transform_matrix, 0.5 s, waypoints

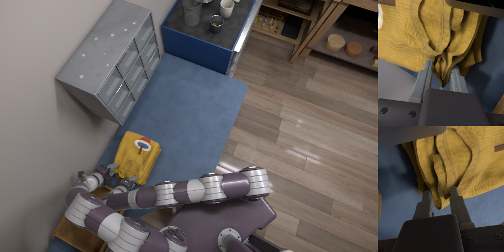R 391 222 853, 27 -40 -87, 42 -77 48, 29. L 506 271 848, 24 -51 -83, -41 72 -56, 29. Base. Camera 156 39 1957, 27 -19 -94, -58 -81 0
right matrix: 0.864 0.424 0.271 0.391 0.502 -0.765 -0.404 0.222 0.036 0.485 -0.874 0.853; gripper: 0.029
left matrix: -0.878 -0.412 0.242 0.506 -0.477 0.717 -0.509 0.271 0.036 -0.562 -0.826 0.848; gripper: 0.029
base: 0.000 0.000 0.000

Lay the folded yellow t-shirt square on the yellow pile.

right matrix: 0.865 0.441 0.239 0.383 0.500 -0.793 -0.348 0.233 0.036 0.421 -0.907 0.864; gripper: 0.028
left matrix: -0.876 -0.431 0.215 0.499 -0.480 0.747 -0.459 0.283 0.038 -0.505 -0.862 0.860; gripper: 0.028
